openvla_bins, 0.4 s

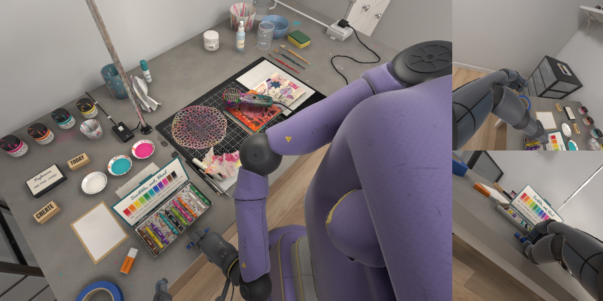R -65 266 674, -33 20 92, -62 -78 -5, 3, tips 25 54 95, 26 73 107, 7 73 107. L -117 224 311, -59 -35 73, 63 -76 15, 83, tips 17 11 104, 26 -92 107, 7 -92 107. Camera 713, 2 -53 -85

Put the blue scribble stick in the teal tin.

129 124 123 128 127 126 5 127 125 128 128 128 128 128 128 128 128 128 128 128 128 128 255 128 128 128 128 128 128 128 128 128
